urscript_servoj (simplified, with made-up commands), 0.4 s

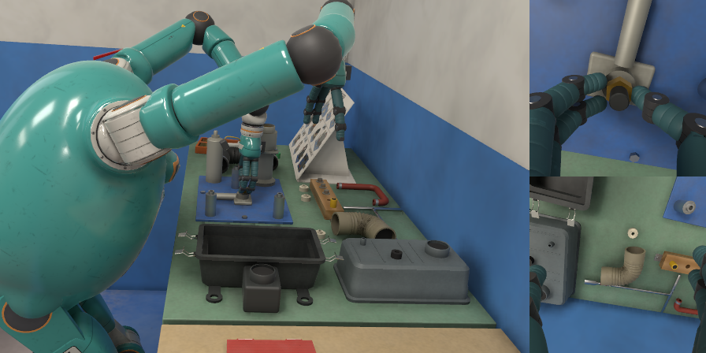R joints 138 59 -84 90 118 -98 -28, 494 -116 294, 0 0 -100, 0 100 0, 126, tips 0 -75 146, 12 74 147, -12 74 147. L joints 136 64 -122 120 -73 57 155, 412 167 52, -7 0 -100, 8 100 0, 20, tips 0 20 146, 12 -18 146, -12 -17 146. Torso joints 407. Base. Camera -64 -1194 572, 35 88 -32, 94 -34 7
right: servoj([2.4012, 1.0368, -1.4740, 1.5764, 2.0563, -1.7061, -0.4926])
right: rq_move(0)
right: set_thumb([0.000, -0.075, 0.146])
right: set_index([0.012, 0.074, 0.147])
right: set_middle([-0.012, 0.074, 0.147])
left: servoj([2.3764, 1.1188, -2.1222, 2.1022, -1.2745, 0.9889, 2.7042])
left: rq_move(214)
left: set_thumb([0.000, 0.020, 0.146])
left: set_index([0.012, -0.018, 0.146])
left: set_middle([-0.012, -0.017, 0.146])
set_torso([0.407])
set_base([0.000, 0.000, 0.0000])

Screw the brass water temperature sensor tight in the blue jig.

left: rq_move(222)
left: set_thumb([0.000, 0.022, 0.146])
left: set_index([0.012, -0.016, 0.147])
left: set_middle([-0.012, -0.009, 0.146])
set_base([0.000, 0.000, -0.0001])
